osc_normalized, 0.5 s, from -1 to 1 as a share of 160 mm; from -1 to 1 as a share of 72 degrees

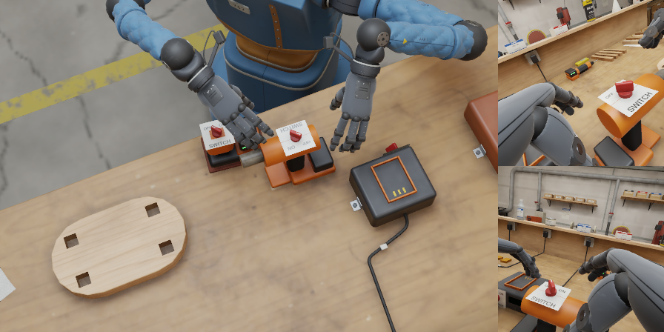R 617 198 225, -14 60 -79, 67 64 37, 94, tips 17 -9 123, 29 102 125, 6 102 125, -18 102 121. L 537 357 168, 27 -25 -93, -89 -43 -14, 96, tips 17 9 123, 29 -103 125, 6 -103 125, -18 -103 121. Camera 1310 563 1733, -35 -20 -91, -40 92 -5

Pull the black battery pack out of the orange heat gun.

[0.026, 0.192, -0.124, -0.002, 0.000, -0.006, -0.96, 0.000, 0.000, 0.000, 0.000, 0.000, 0.000, 0.000, 0.000, 0.000, 0.000, 0.000, 0.000, 0.065, -0.083, -0.268, 0.014, 0.129, 0.208, -1.00, 0.000, 0.000, 0.000, 0.000, 0.000, 0.000, 0.000, 0.000, 0.000, 0.000, 0.000, 0.000]
